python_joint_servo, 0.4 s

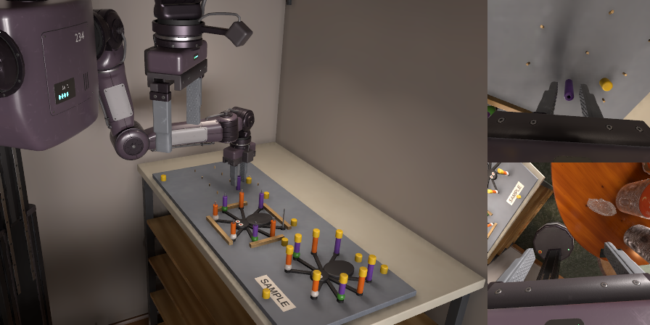R joints -24 146 43 102 -81 49 140, 454 -233 498, 0 0 -100, 0 -100 0, 110. L joints 5 7 38 86 31 -95 86, 365 525 50, 0 0 -100, 42 91 0, 34. Torso joints 842. Base. Camera 694 -865 745, -20 89 -40, 97 24 4
right.servo_j([-0.416, 2.554, 0.753, 1.778, -1.407, 0.855, 2.436])
right.gripper.move(0.110)
left.servo_j([0.088, 0.130, 0.663, 1.505, 0.537, -1.662, 1.504])
left.gripper.move(0.034)
torso.move(0.842)
base.move(0.000, 0.000, 0.000)

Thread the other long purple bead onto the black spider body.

right.servo_j([-0.417, 2.555, 0.753, 1.777, -1.407, 0.855, 2.436])
left.servo_j([0.088, 0.131, 0.662, 1.504, 0.537, -1.663, 1.504])
left.gripper.move(0.000)
